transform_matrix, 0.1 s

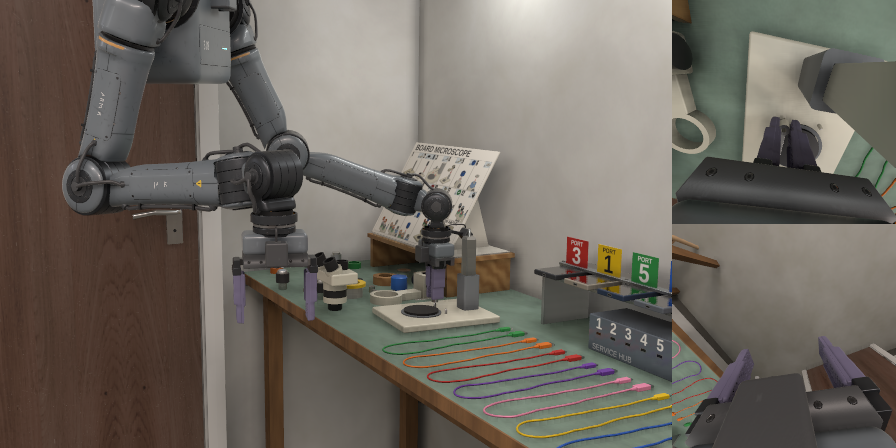R 269 -380 194, 0 0 -100, -96 -27 0, 94. L 510 337 54, 0 0 -100, 45 -89 0, 15. Base. Camera 505 -1591 528, -12 98 -16, 99 12 0
right matrix: 0.267 -0.964 -0.002 0.269 -0.964 -0.267 0.000 -0.380 0.000 0.002 -1.000 0.194; gripper: 0.094
left matrix: 0.893 0.450 -0.004 0.510 0.450 -0.893 0.002 0.337 -0.002 -0.004 -1.000 0.054; gripper: 0.015
base: 0.000 0.000 0.000

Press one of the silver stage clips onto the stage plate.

left matrix: 0.893 0.450 -0.003 0.510 0.450 -0.893 0.003 0.337 -0.002 -0.004 -1.000 0.049; gripper: 0.000
